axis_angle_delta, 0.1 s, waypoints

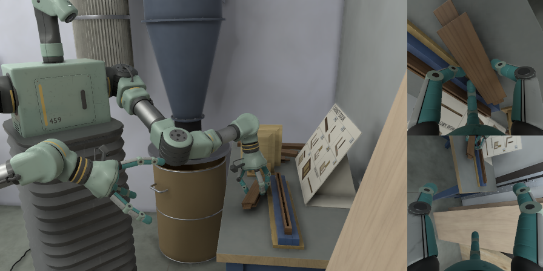R 492 47 220, 21 83 -51, 89 6 45, 142, tips 0 -82 147, 71 41 147, -71 41 147. L 434 516 43, 17 8 -98, -86 -47 -19, 44, tips 0 40 147, 16 -18 143, -16 -19 143. Base. Camera 1173 -295 600, -75 58 -31, 62 79 -2

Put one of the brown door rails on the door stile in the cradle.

right position: 0.0 0.0 0.1; rotation: -0.06 0.79 -0.61 0.7
left position: 0.0 0.0 2.4; gripper: 2.9; thumb: 0.0 -1.6 -0.4; index: -0.1 0.8 -0.2; middle: 0.1 0.9 -0.2
base: 0.0 0.0 0.0
